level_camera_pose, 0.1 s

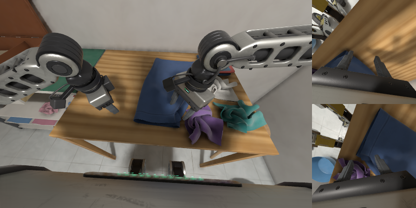R 84 317 200, -18 98 -3, -54 -7 84, 63. L -166 317 225, 6 98 17, -54 -11 83, 63. Base. Head 3 55. Camera 422, 0 82 57, 100 0 0
R521579300482598497446493584063 L458579306506598517446489583063 B500500500 E500500

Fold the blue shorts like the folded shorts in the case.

R520582300479598498457492590065 L463582305509598515458490590065 E501500
